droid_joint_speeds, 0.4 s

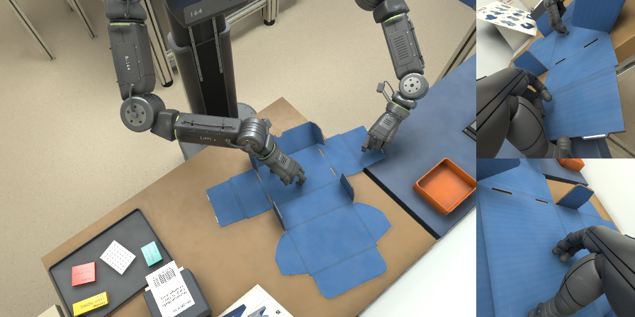R joints 41 22 -60 87 35 -56 16, 539 -9 13, 1 1 -100, 78 62 1, 70, tips 11 -4 104, 20 80 105, 5 76 104, -8 34 54, -18 33 49. L joints 57 46 -79 59 130 -49 -85, 569 253 14, 8 -18 -98, -36 91 -19, 31, tips 11 -9 91, 13 -68 91, 5 -36 62, -9 -34 55, -18 -33 50. Torso joints 801. Base. Camera 892 -281 938, -45 17 -88, 45 89 -6

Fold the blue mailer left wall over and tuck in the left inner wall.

[0.00, 0.00, 0.00, 0.00, 0.01, 0.00, 0.00, 0.13, 0.000, 0.000, 0.000, 0.000, 0.000, 0.000, 0.000, 0.000, 0.000, 0.000, 0.000, 0.000, 0.000, 0.000, 0.000, -0.10, 0.08, 0.22, 0.15, 0.20, -0.06, -0.13, 0.67, 0.002, -0.002, -0.001, 0.000, 0.000, 0.000, 0.000, 0.000, 0.000, 0.000, 0.000, 0.000, 0.000, 0.000, 0.000, 0.000, 0.000, 0.000, 0.000]
